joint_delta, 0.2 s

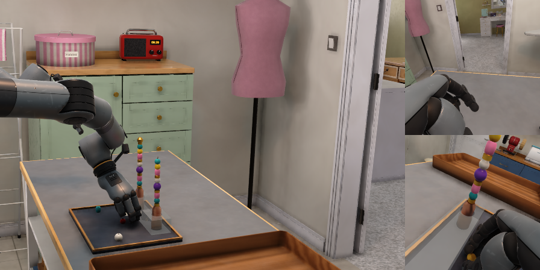R joints 87 16 -103 64 -111 88 -18, 578 -24 28, 31 3 -95, 8 -100 0, 10, tips 17 34 123, 25 59 124, 6 61 124, -13 40 64. L joints 48 111 -72 138 32 -34 123, 530 291 212, 26 -42 -87, -86 -51 -1, 24, tips 17 -19 124, 26 -74 125, 6 -44 75, -13 -40 67. Torso joints 709. Base. Camera 78 -1494 640, 42 88 -23, 90 -43 4

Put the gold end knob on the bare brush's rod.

R504507501509502503501490t501506498i500496499m500497499r500500498 L495467503503472471526501t500500500i500500500m500500500r500500500 B500500500
